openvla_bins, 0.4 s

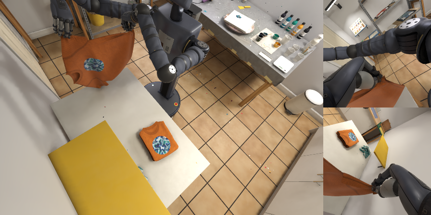R -446 -342 686, -42 65 63, 60 72 -35, 0, tips 16 40 125, 23 51 126, 7 50 126, -12 47 122, -27 49 110. L -188 -485 895, -23 32 92, 60 79 -12, 0, tips 14 -46 124, 22 -54 127, 3 -50 127, -12 -47 122, -28 -49 110. Base. Camera 1040, 13 -44 -89

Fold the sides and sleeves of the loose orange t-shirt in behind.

146 163 138 123 130 125 1 128 128 128 128 128 128 128 128 128 128 128 128 128 128 128 145 160 139 126 130 126 1 128 128 128 128 128 128 128 128 128 128 128 128 128 128 128 128 128 128
